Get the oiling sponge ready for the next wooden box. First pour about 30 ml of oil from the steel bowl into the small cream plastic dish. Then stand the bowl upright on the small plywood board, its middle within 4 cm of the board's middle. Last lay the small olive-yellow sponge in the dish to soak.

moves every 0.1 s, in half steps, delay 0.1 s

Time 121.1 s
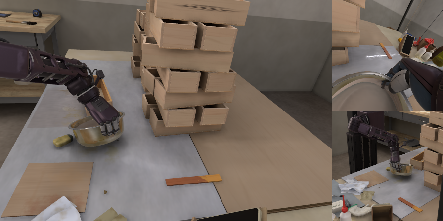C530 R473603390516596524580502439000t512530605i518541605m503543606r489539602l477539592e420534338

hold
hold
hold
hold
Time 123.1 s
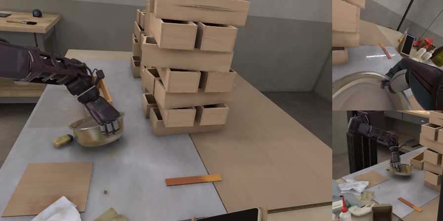C530 R474603390516596523580501439000t513530605i518541605m503543606r489539602l477539592e420534338

hold
hold
hold
hold
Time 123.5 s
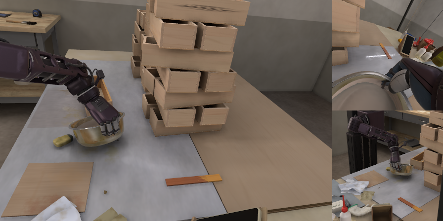C530 R474603390516596523580501439000t513530605i518541605m503543606r489539602l477539592e420534338

Rt502518493r501498499
hold
hold
hold
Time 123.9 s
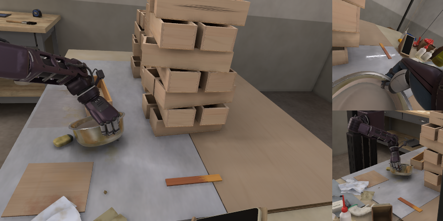C530 R474603390516596523580501439000t512531605i518541605m503543606r489539602l477539592e420534338

R496496501499502498500
hold
hold
hold
